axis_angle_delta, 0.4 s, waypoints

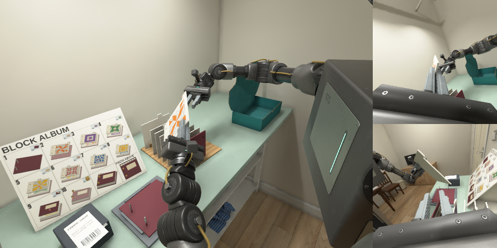R 546 -279 268, 5 99 -16, 100 -5 2, 22. L 491 -47 311, 25 -90 36, -75 -42 -51, 3. Base. Camera 299 459 620, 30 -82 -50, -95 -32 -5

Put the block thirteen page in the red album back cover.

right position: -0.1 -2.9 -2.2; rotation: -0.79 0.24 -0.57 26.8
left position: 0.3 0.5 -5.7; rotation: 0.65 -0.39 0.65 25.2; gripper: 0.0
base: 0.0 0.0 0.0
